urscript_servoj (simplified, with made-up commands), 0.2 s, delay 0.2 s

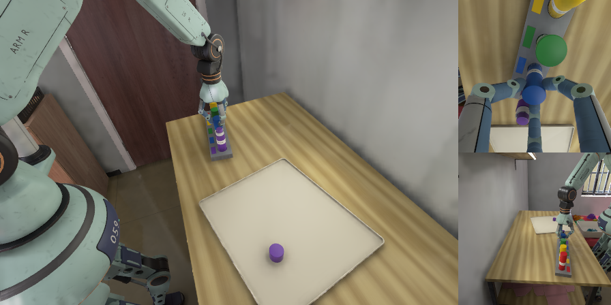R joints -32 43 92 -2 41 54, 452 294 105, -2 1 -100, 94 -35 -3, 26, tips 0 -22 145, 19 10 145, -18 10 144. Torso joints 309. Base. Camera 328 -394 551, 16 74 -66, 95 -30 -11
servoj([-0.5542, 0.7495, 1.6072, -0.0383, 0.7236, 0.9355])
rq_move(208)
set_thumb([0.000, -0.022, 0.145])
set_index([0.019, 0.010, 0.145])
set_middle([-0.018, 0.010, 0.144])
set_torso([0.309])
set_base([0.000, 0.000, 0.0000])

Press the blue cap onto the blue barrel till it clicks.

servoj([-0.5558, 0.7365, 1.6100, -0.0420, 0.7367, 0.9393])
rq_move(234)
set_thumb([0.000, -0.012, 0.142])
set_index([0.005, 0.003, 0.140])
set_middle([-0.005, 0.002, 0.140])
